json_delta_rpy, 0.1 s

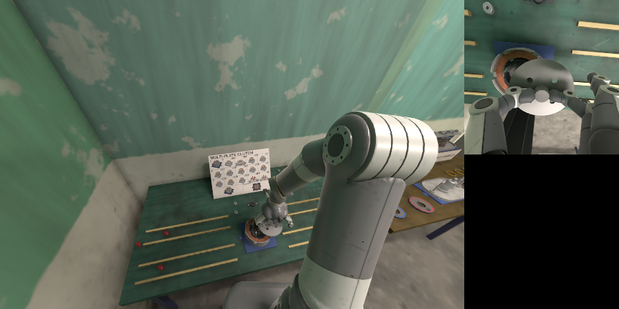R 430 -17 109, 0 0 -100, 26 -97 0, 20, tips 0 -22 156, 30 95 176, 0 21 159, -30 95 176. Base. Camera 26 159 864, 78 2 -63, 3 -100 0

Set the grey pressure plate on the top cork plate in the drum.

{"arm": {"position": {"x": -1.4, "y": 12.0, "z": -0.3}, "rotation": {"roll": -0.2, "pitch": 0.0, "yaw": -0.4}, "grip": 0.03}}
